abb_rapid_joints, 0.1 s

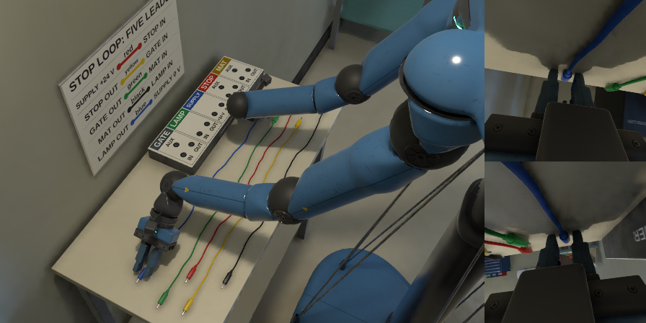R joints -16 27 44 -45 -90 -65, 544 -250 18, -2 -74 -67, 100 -3 0, 21. L joints 1 26 47 -50 -76 -78, 565 394 19, 2 75 -66, -100 3 -1, 21. Torso joints 795. Base. Camera 99 776 1156, 28 -55 -79, -89 -46 1
T_ROB_R: MoveAbsJ [-15.7,27.1,44.3,-45.4,-89.8,-64.7], vmax, fine, tool0;
T_ROB_R: g_MoveTo 20.7;
T_ROB_L: MoveAbsJ [1.4,25.6,46.6,-50.3,-76.0,-78.1], vmax, fine, tool0;
T_ROB_L: g_MoveTo 20.6;
Set_torso [795.3];
Set_base [0.0,0.0,0.0];

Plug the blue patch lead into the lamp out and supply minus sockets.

T_ROB_R: MoveAbsJ [-15.7,27.1,43.8,-45.4,-89.4,-64.4], vmax, fine, tool0;
T_ROB_R: g_MoveTo 0.0;
T_ROB_L: MoveAbsJ [1.4,25.7,46.3,-50.0,-76.1,-78.3], vmax, fine, tool0;
T_ROB_L: g_MoveTo 0.0;
Set_base [0.0,-0.1,0.0];
